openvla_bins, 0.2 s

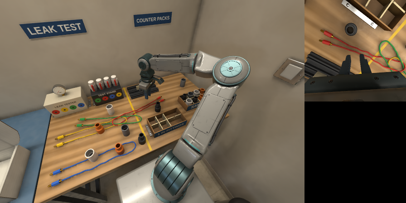R -28 -37 723, 0 70 72, -46 64 -62, 23. Base. Head -26 46. Camera 607, 0 -70 -72

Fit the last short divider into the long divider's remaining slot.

119 112 143 128 108 107 54 128 128 128 128 128
